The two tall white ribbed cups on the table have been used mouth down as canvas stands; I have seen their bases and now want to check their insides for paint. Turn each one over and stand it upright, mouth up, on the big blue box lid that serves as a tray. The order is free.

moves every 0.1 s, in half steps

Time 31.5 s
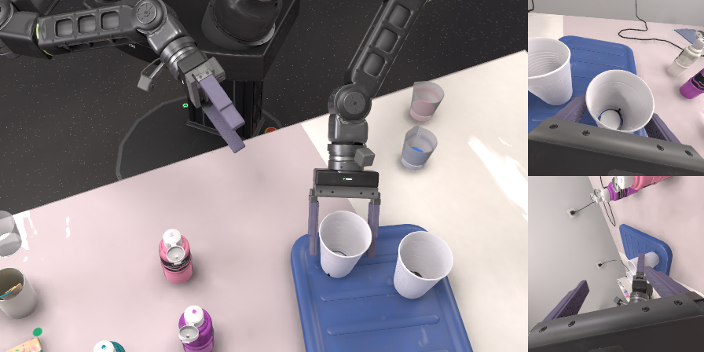C554 R494693402558528424500594535110e375696470 L541734369499565424400500501092e572645486

L500494507500500500518
L500490516
L499482529
L499474544
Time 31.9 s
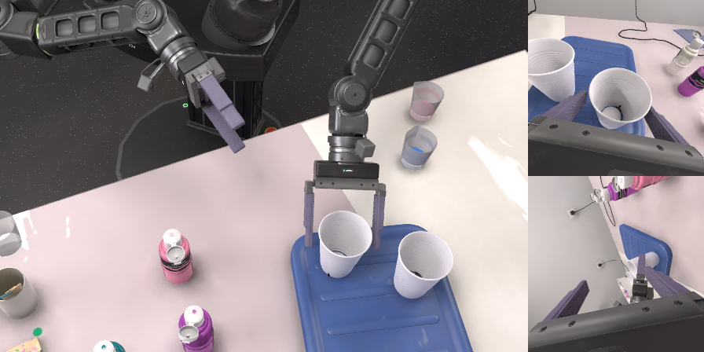C554 R494693402558528424500594535110e375697470 L542731373499565424400500501110e571642489

L500460554
L500444558
L499432556
L500426551
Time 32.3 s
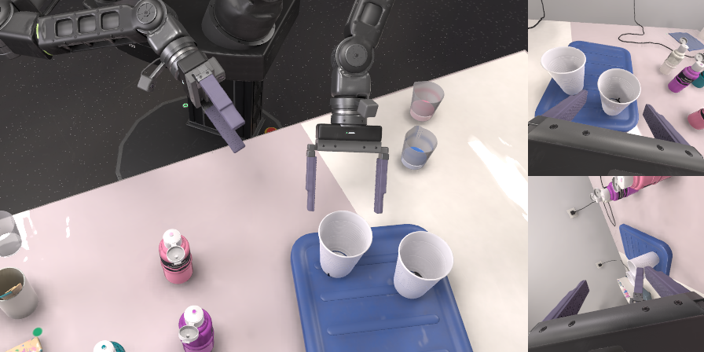C554 R494693402558528424500594535110e375697470 L542719385499565424400500501110e564629502

L499426544e428432564
L500432535e425442551
L500446523e429448529
L498466511e449466511
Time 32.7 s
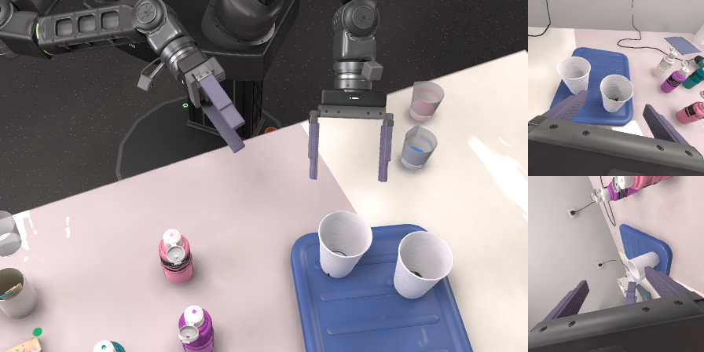C554 R494693402558528424500594535110e375696470 L542706392499565424400500501110e547615513

L498482503
L497490501
R498496503
hold
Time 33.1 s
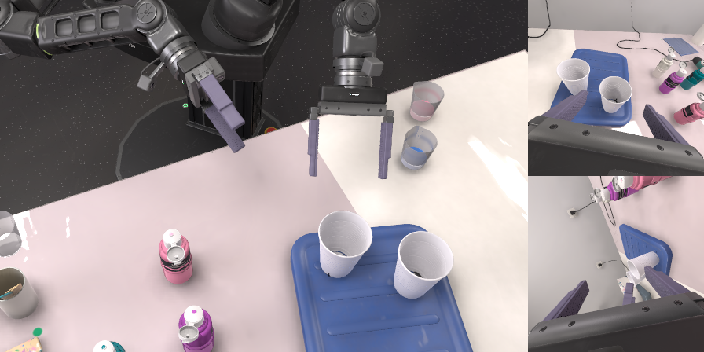C554 R494693402558528424500594535110e375696470 L542705392499565424400500501110e543612513

hold
hold
hold
hold
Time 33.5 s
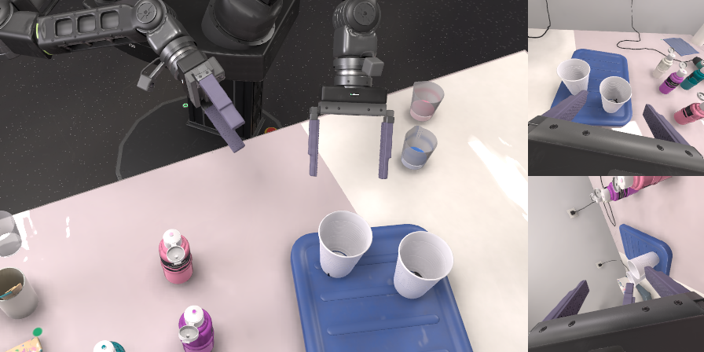C554 R494693402558528424500594535110e375696470 L542705392499565424400500501110e543612513

L499498502
hold
